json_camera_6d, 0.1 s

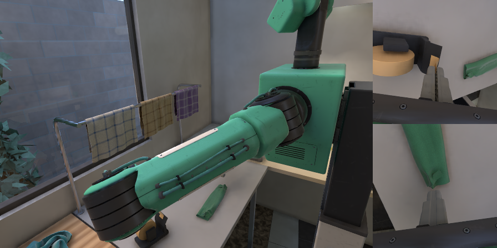R 195 268 1104, 7 94 34, -82 -14 56, 0. L -121 344 842, 34 76 56, 66 -61 43, 2. Base. Camera 730, -5 -94 -34
{"right": {"position": [0.195, 0.268, 1.104], "rotation": [-0.576, 0.313, -0.756, -0.815, -0.145, 0.561], "gripper": 0.000}, "left": {"position": [-0.121, 0.344, 0.842], "rotation": [-0.665, -0.223, 0.712, 0.664, -0.612, 0.429], "gripper": 0.002}, "base": [0.000, 0.000, 0.000]}

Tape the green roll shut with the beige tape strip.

{"right": {"position": [0.195, 0.268, 1.105], "rotation": [-0.576, 0.312, -0.756, -0.815, -0.145, 0.561], "gripper": 0.002}, "left": {"position": [-0.123, 0.346, 0.840], "rotation": [-0.665, -0.221, 0.713, 0.652, -0.637, 0.411], "gripper": 0.002}, "base": [0.000, 0.000, 0.000]}
